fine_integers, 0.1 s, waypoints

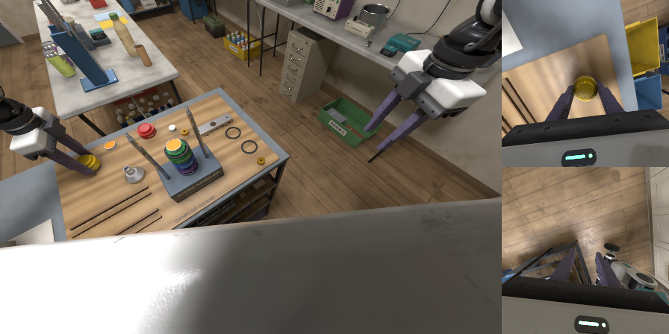R 378 -349 161, 0 0 -100, -100 -8 0, 50. L 461 482 32, -1 0 -100, 94 34 0, 57. Base. Head -6 60. Camera 136 -6 485, 49 -5 -87, -10 -99 0
37812,-34932,16144,23083,-21266,-19,5033,46129,48164,3238,-18055,-25653,39,5741,0,0,0,-1012,10508

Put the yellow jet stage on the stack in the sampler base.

37800,-34927,16168,23047,-21245,26,5033,45750,44420,7705,-18040,-25672,-49,4949,1,3,2,-984,10438
